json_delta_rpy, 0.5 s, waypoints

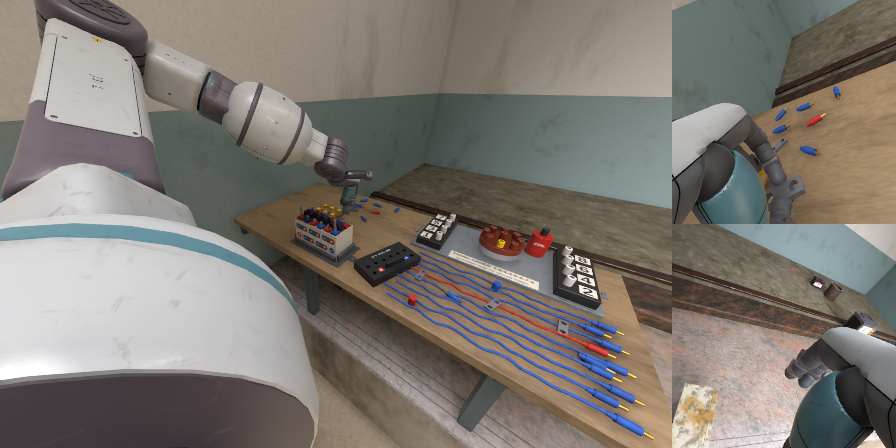R 805 -215 359, 0 0 -100, 100 -1 0, 119, tips 21 -14 152, 30 130 154, 6 130 155. L 483 743 124, 6 8 -100, -58 -81 -10, 3, tips 24 -40 133, 27 -73 135, 9 -55 79. Base. Head 70 31. Camera 193 84 497, 29 80 -52, 94 -34 0

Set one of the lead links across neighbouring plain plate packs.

{"right": {"position": {"x": -0.4, "y": 0.6, "z": -0.6}, "rotation": {"roll": -0.1, "pitch": -0.1, "yaw": 0.5}}, "left": {"position": {"x": -83.3, "y": -38.9, "z": 25.0}, "rotation": {"roll": 3.3, "pitch": -3.0, "yaw": -16.4}, "grip": 0.00, "thumb": {"thumb_x": 0.7, "thumb_y": -5.8, "thumb_z": -2.2}, "index": {"index_x": 0.8, "index_y": 5.0, "index_z": -2.3}, "middle": {"middle_x": 0.0, "middle_y": 0.0, "middle_z": -0.1}}, "base": {"forward": 0.2, "left": 0.4, "turn_left": 0.0}}
